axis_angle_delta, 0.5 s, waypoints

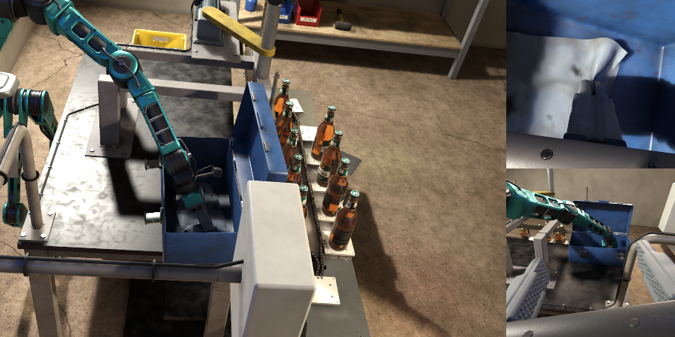R 350 -58 457, -8 99 -7, 96 9 26, 94. L 465 724 30, 26 47 -85, 95 3 31, 2. Camera 1567 627 1177, -76 13 -64, 6 99 14

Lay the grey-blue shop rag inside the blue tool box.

right position: 0.0 0.0 0.0
left position: 0.1 -0.1 -0.1; rotation: -0.17 0.96 0.22 1.2; gripper: 2.4
